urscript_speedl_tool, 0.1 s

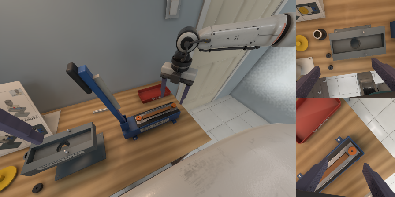R 118 358 337, 0 100 0, 89 0 -46, 86. L -338 246 66, 0 100 0, 91 0 41, 128. Base. Head -24 47. Camera 518, 0 73 68, 100 0 0

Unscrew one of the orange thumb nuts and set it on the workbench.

speedl(in_tool([0.055, 0.024, 0.067, 0.00, 0.00, 1.73]), a=5) # right
rq_move(151) # right
speedl(in_tool([0.000, 0.000, 0.000, 0.00, 0.00, 0.00]), a=5) # left
rq_move(0) # left
set_base([0.000, 0.000, 0.00])
set_head([0.00, 0.00])
